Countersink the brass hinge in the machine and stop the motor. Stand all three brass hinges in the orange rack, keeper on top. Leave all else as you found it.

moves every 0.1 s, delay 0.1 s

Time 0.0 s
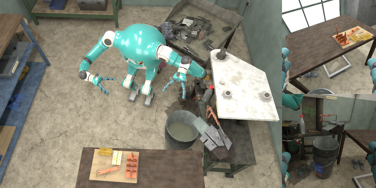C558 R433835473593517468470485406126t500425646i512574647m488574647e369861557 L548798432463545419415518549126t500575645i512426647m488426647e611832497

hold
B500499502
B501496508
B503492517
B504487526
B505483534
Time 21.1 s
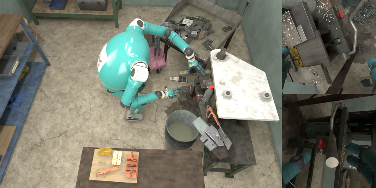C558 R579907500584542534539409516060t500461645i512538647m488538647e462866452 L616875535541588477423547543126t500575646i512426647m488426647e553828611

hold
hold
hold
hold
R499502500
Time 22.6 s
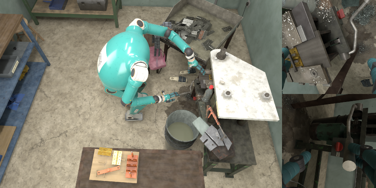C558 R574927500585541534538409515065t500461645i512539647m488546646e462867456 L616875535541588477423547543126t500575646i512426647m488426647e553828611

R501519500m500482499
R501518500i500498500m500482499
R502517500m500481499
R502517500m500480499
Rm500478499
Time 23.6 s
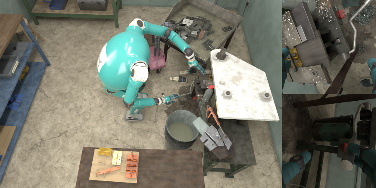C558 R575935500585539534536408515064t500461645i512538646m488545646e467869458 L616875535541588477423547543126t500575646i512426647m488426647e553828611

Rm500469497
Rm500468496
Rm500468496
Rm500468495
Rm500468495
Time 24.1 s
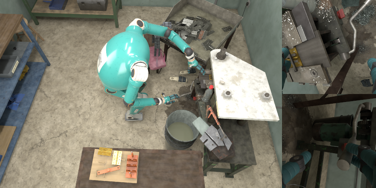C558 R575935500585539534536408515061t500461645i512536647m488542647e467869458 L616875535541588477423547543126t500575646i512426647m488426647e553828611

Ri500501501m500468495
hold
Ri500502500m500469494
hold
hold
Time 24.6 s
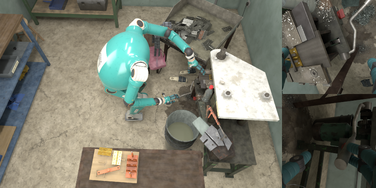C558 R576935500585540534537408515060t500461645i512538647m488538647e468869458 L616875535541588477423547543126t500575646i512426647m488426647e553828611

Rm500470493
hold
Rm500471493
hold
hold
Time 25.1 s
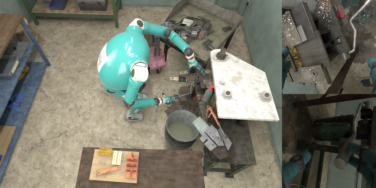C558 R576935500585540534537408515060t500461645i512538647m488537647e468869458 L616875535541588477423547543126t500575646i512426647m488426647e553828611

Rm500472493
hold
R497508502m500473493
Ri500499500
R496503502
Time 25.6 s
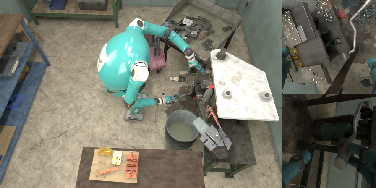C558 R576935500585540534537408515060t500461645i512539647m488536647e468869458 L616875535541588477423547543126t500575646i512426647m488426647e553828611

R494489502m500474493
R493475502m500476494
R494468502
R497466502m500481495
R501466502m500483495
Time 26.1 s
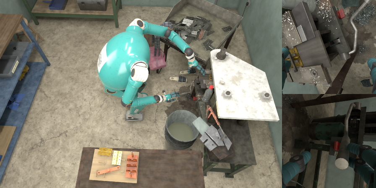C558 R576922500584542534539409515056t500461645i512538647m488530646e463867455 L616875535541588477423547543126t500575646i512426647m488426647e553828611

R504469498m500486496
R503476487m500488496
R503488477501500500500m500492498
R508510471504502501500m500507502
R513530475507503503500m500517504
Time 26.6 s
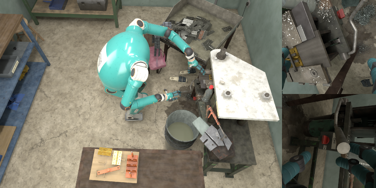C558 R578911493584542534540409514051t500461645i512538647m488519643e462865447 L616875535541588477423547543126t500575646i512426647m488426647e553828611

R518542488509504503500m500517503
R521545501510505504500
R523540512509505504500m500506500
R525531520507504503500
R524521525505503503500
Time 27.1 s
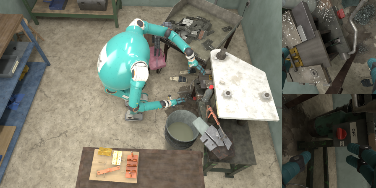C558 R589932491584542534546411495060t500461645i512538647m488537646e477869446 L616875535541588477423547543126t500575646i512426647m488426647e553828611

R523513527
R523509528501501501500
R523506528501501501500
R524504524
R525503518
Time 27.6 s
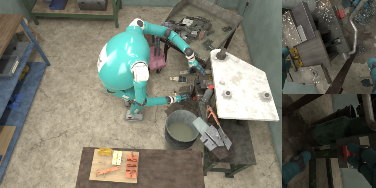C558 R603938506584542534548413490060t500461645i512538647m488538646e492874461 L616875535541588477423547543126t500575646i512426647m488426647e553828611

R525502509
R521503501499499500500
R512509497494496498500
R504514496489494496500
R501514496486493494500
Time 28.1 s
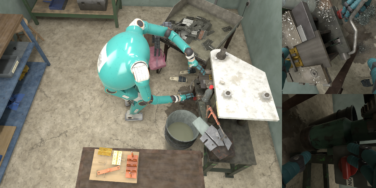C558 R613941509584542535546411497061t500461645i512538647m488539646e506873466 L616875535541588477423547543126t500575646i512426647m488426647e553828611

R500513496485493494500
R501513496484492495500m500494501
R502513494484492495500m500491501
R501513490484492495500m500488501
R501510488485493495500m500488500
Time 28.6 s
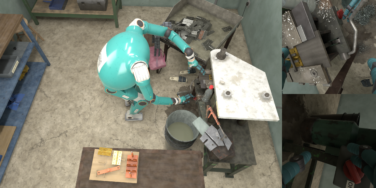C558 R614947506584541534532410529063t500461645i512538647m488544647e511872468 L616875535541588477423547543126t500575646i512426647m488426647e553828611

R501507488487494496500m500489500
R499504493491495497500m500489499
R495501502496498499500
R486500507
R476497504
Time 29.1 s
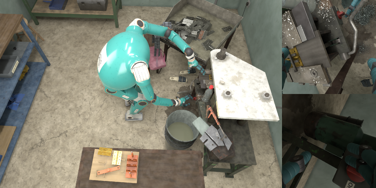C558 R613949504584543534524415546058t500461645i512538647m488533646e513872467 L616875535541588477423547543126t500575646i512426647m488426647e553828611

R470494494502501501500m500504500
R473486480507504502500m500506500
R479479471510505503500
R484481474509504503500
R490487482506503502500
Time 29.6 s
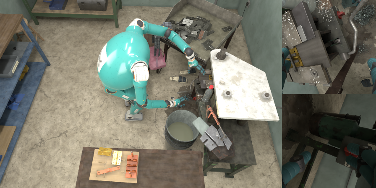C558 R599942495584543534530412536059t500461645i512538647m488537646e494873457 L616875535541588477423547543126t500575646i512426647m488426647e553828611

R496494492503501501500
R499498498
hold
hold
L513510499
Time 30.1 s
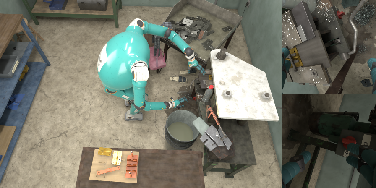C558 R597940492584543534532411532060t500461645i512538647m488537646e490872451 L616875535541588477423547543126t500575646i512426647m488426647e553828611

L525520498
L526522498
L523519499
R500500500 L519515499
L515513499
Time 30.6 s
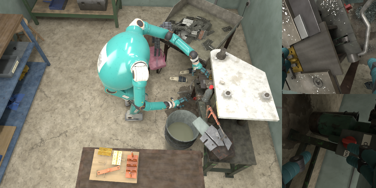C558 R597940492584543534532411532060t500461645i512538647m488537646e490872451 L628885535541589477423546543126t500575646i512426647m488426647e554829604

L510511499
L506509500
L503507500
L501506500
L500506500
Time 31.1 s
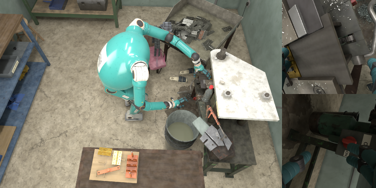C558 R597940492584543534532411532060t500461645i512538647m488537646e490872451 L632889535541588477423547543126t500575646i512426647m488425646e555830599

L499506500
L499505500
Lm500504502
Lm500506503
hold
R499500499501501500500 Lm500507503
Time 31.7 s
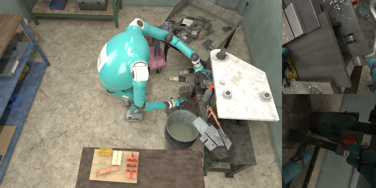C558 R597940492584543534532411532060t500461645i512538647m488537646e490872451 L632890535542588477423548543126t500575645i512426647m488422645e554831599

R491496494502501500500 L498503499m500508503
R482492488503501501500 L496503500
R478491485503502502500 L494503500m500509503
R479489486503502501500 L491503500m500510504
R480486486503502500500 L484503500m500510504
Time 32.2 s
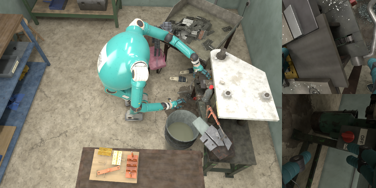C558 R589936487584543534535410527060t500461645i512538647m488537646e483870447 L630890535542588477423548542126t500575645i512426647m488423645e554831600

R482484487 L477503501m500511504e495503514
R484481488502501501500 L474503502
R487479489 L473503503m500512504
R489477491 L473503502
R490476492 L474503502m500512504
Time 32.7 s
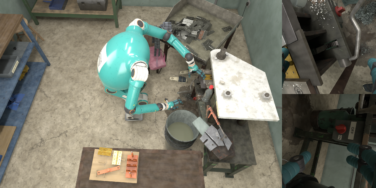C558 R580926480584542534536410524060t500461645i512538647m488537646e470865439 L618890535542588477424548543126t500575645i512426647m488425646e550834607

R491475492 L478504502
R492475491 L483503502
R493475492 L492496502
R494474492501500499500 L502490503
R496474492 L516492504m500509503
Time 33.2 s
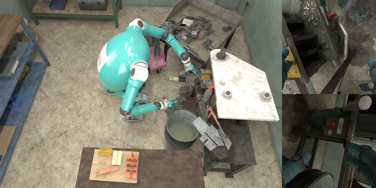C558 R576912476584542534536410524060t500461645i512538647m488537646e462858432 L610889536542588477423548543126t500575645i512426647m488430648e547836612

R498474492501500498500 L525498505m500503501
R499474492502500498500 L522505503m500494498
R500474492502499498500 L514509503m500491497
R502474492502499497500 L506510501
R503474492502499497500 L501510500m500495498
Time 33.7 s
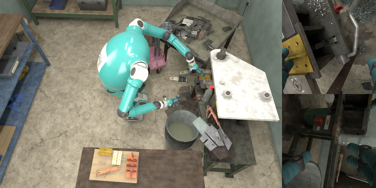C558 R575898472585539536533408521060t500461645i512538647m488537646e459852424 L620890538541588477423547543126t500575646i512426647m488428647e550833609

R504474493502499497500 L499507500m500498499
R506474493503500497500 L496505500e500499502
R507475493503499497500 L489503500i500503501m500502501
R508475492503499497500 L483502501m500503502
R508475493503499496500 L480502501i500505502m500504502
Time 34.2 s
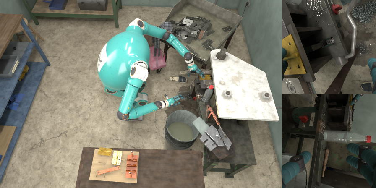C558 R578883468586532539528405517060t500461645i512538647m488537646e460846417 L617892538542588477423548543126t500575645i512423645m488422645e549834610

R508475493503499496500 L480502501i500505502m500505502
R508475493503499497500 L483502501i500506502m500506503
R509475493503499497500 L487503501i500506502
R509475493503499496500 L492503500i500506502m500506503
R508476493503499496500 L496501500m500507503
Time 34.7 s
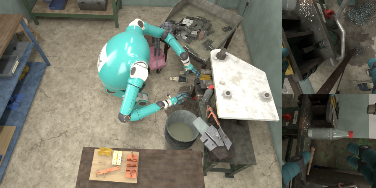C558 R582869464587524542521403512060t500461645i512538647m488537646e463840409 L609892538542588477423548543126t500575645i512426646m488422645e546836614

R507477494503500497500 L498496500m500508503
R506479494502500497500 L499490500m500508503
R505484495502499498500 L499487500i500499500m500507502
R504489497502499498500 L500489500i500497499m500500499
L500494500m500496498
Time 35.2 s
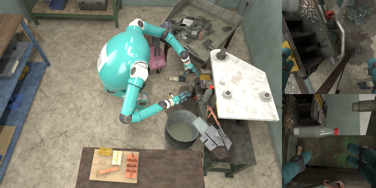C558 R585857461588518545516402508060t500461645i512538647m488537646e466834404 L609887538541588477423547543126t500575646i512428647m488431649e547835615

hold
R500500500
hold
L503500500m500499500
L516502500
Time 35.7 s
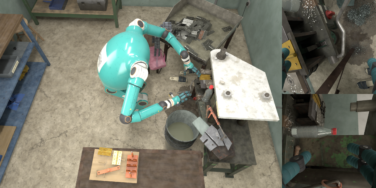C558 R586857461588517545515401507060t500461645i512538647m488537646e467834404 L609887538541588477423547543126t500575646i512427647m488427647e547834615

L528503499
L527506499
L519510499
L510511499
L503511499
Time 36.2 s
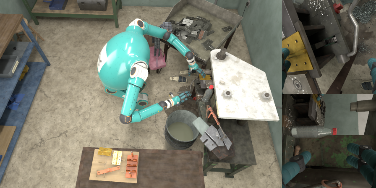C558 R586857461588517545515401507060t500461645i512538647m488537646e466834404 L620890538541589477423546543126t500575645i512427647m488426647e550833609

L499507501
L497505501
Lm500504501
L496503500i500503502e501498502
L489503501i500504502m500505502
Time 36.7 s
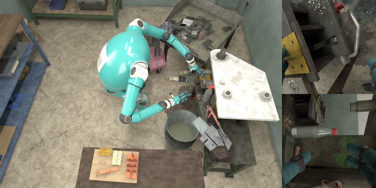C558 R586857461588517545515401507060t500461645i512538647m488537646e466834404 L620892538542588477423548543126t500575645i512423645m488423645e550834609

L482502501m500506503
L479503501i500506502m500507503
L479503502i500506502m500507503
L482503501m500508503
L486503501i500506503
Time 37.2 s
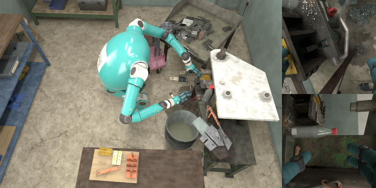C558 R586857461588517545515401507060t500461645i512538647m488537646e466834404 L612891538542588477423548543126t500575645i512424646m488424646e547836613

L491503501
Lm500508503
L498497500i500507502
L498491500m500508503
L499488501
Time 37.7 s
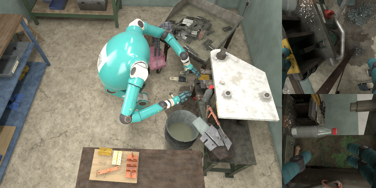C558 R586857461588517545515401507060t500461645i512538647m488537646e466834404 L609890538541588477423547543126t500575645i512428648m488429648e546836615

L500489501i500499500m500499500
L499494500i500496499m500495498
hold
Li500497499
Lm500498499
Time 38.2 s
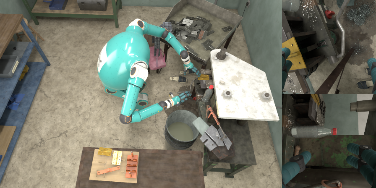C558 R586857461588517545515401507060t500461645i512538647m488537646e466834404 L609887539541588477423547543126t500575646i512427647m488427647e547835615

L503500499
L518500496
L532499494499499500500
L537499493
L536500493500499500500e514488476
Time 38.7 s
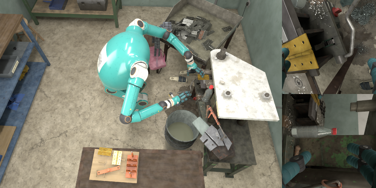C558 R586857461588517545515401507060t500461645i512538647m488537646e466834404 L618887537541588477422547542126t500575645i512426647m488426646e550833611

L530501494
L524502495
L515505498
L507507499
L499509500
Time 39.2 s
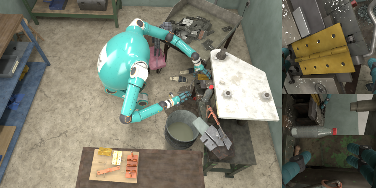C558 R586857461588517545515401507060t500461645i512538647m488537646e466834404 L632888534541588477422547542126t500575645i512426647m488426646e555829600

L493507501
L488504501
L486501500
L487501501m500502501
L489501501500500500500
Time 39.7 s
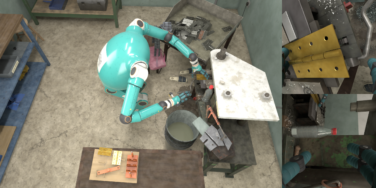C558 R586857461588517545515401507060t500461645i512538647m488537646e466834404 L627890535541588477422547542126t500575645i512426647m488424646e553832602

L494500500m500503502
L498499500
L502492500m500504502
L503485500
L502488500m500501500
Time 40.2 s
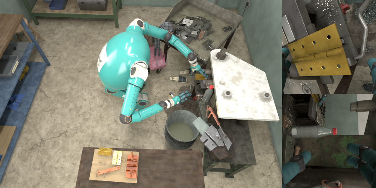C558 R586857461588517545515401507060t500461645i512538647m488537646e466834404 L625888535542588477422547541126t500575645i512426647m488427647e552832604

L501496500m500499499
hold
hold
L502503498495500503500
L503507497490500506500
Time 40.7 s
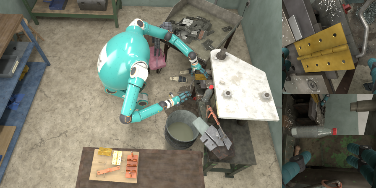C558 R586857461588517545515401507060t500461645i512538647m488537646e466834404 L625886534541588476422547541126t500575645i512426647m488426647e553831604

L502509498491499505500
L500508498494499503500
L497505499496500502500
L495503500
L494501501
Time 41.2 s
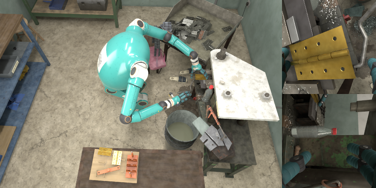C558 R586857461588517545515401507060t500461645i512538647m488537646e466834404 L625890533535587466418546534126t500575645i512426647m488426647e552833604

L494500500
hold
hold
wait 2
L494491502502500499500t500491500i500508500m500509500
L487483505504501497500t500488500i500512500m500513500e500493515
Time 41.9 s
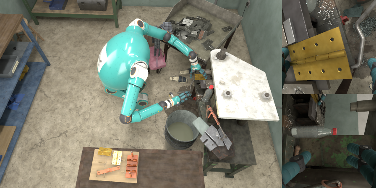C558 R586857461588517545515401507060t500461645i512538647m488537646e466834404 L623890533535587466418546534126t500575645i512426647m488426646e551834606

L474483510509504493500t500489500i500511500m500498500
L464487512513508488500t500492499i500510499
L468492509513516485500t500493500i500510500
L477494504511523484500t500494500i500510500
L483495502510526484500t500494500i500511500
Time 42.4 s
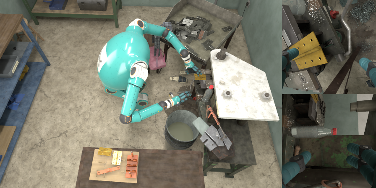C558 R586857461588517545515401507060t500461645i512538647m488537646e466834404 L610882538546585475433552554107t500559646i512444647m488426647e548832618

L485496501510526484500t500494500i500511500
L485496501509526484500i500511500e496488520
L485496501509526484500t500496500i500511500e496487520
L486495502509526484500t500496500i500511500
L487496502510526484500t500495500i500512500
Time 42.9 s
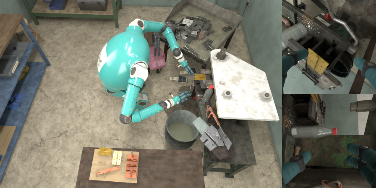C558 R586857461588517545515401507060t500461645i512538647m488537646e466834404 L601879539556575464486551585091t500552646i512460647m488426647e545827629

L490497502511524482500t500495500i500512500
L493498502511523481500t500495500i500507500
L495500502512521479500t500495500i500506500
L498501503513519478500t500495500i500504500
L499501503513519478500t500495500
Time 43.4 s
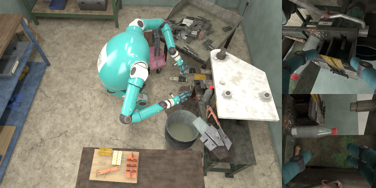C558 R586857461588517545515401507060t500461645i512538647m488537646e466834404 L596878540561563452540527587077t500544646i512474647m488426647e541823637

L500501503512519477500t500495500
L499502503512518477500t500492500
L499502504512518477500t500489500
L501501504513518477500t500488500
L502502503513517477500t500498499i500502499m500503501
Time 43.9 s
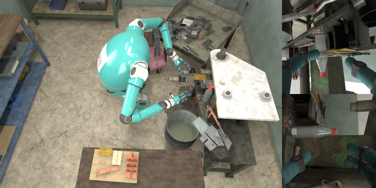C558 R586857461588517545515401507060t500461645i512538647m488537646e466834404 L596878541566548442572482567066t500534646i512477647m488426647e537823641

L505503503514515475500t500491497i500509497m500513503e494506502
L509505503514512474500t500495500i500500499m500507500e493511499
L511507503513510473500t500497501i500498501m500509499e491517497
L512507503513509472500t500499501m500506498e489520496
L512507503514509472500m500509499e488522495
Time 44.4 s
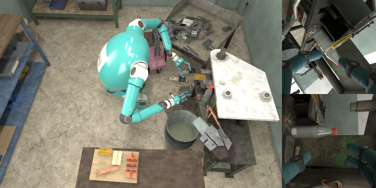C558 R586857461588517545515401507060t500461645i512538647m488537646e466834404 L600880543569532435565433536049t500524645i512479646m488437648e533828642

L513506503514509472500i500499500m500510499
L513507503514509473500m500511500
L513507503514509473500m500512500e503507491
L514507499513508475500m500512500
L515506493510507479500m500512500
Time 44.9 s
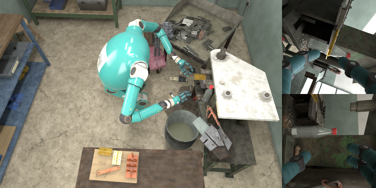C558 R586857461588517545515401507060t500461645i512538647m488537646e466834404 L607884544568515429525403504042t500524645i512477647m488452647e530837638

L516504487506504488500m500512500
L517502482m500512500
L514502483m500512500
L510501488t500496499i500503499m500502499
L506500494t500486496i500511497m500507498
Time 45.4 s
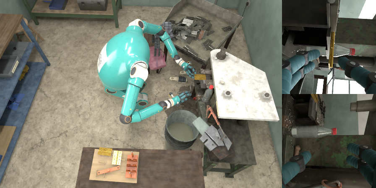C558 R586857461588517545515401507060t500461645i512538647m488537646e466834404 L615886537566508425506400494033t500524645i512477647m488470647e538838628

Lt500500501i500501500m500502500
Lt500505502i500496501m500505501
Lt500508502
Lt500496500i500503500
L500500500500501500500t500495500i500504500m500505500
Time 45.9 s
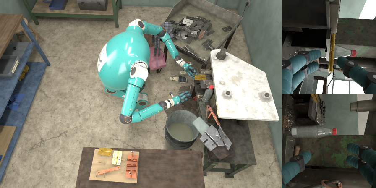C558 R586857461588517545515401507060t500461645i512538647m488537646e466834404 L617886536566509425506400494028t500523646i512478646m488476647e539838626

Lt500495500i500505500m500505500
Lt500495500i500504500m500505500
L500499501t500495500i500504500m500505500
Lt500495500i500504500m500505500
Lt500495500i500504500m500505500
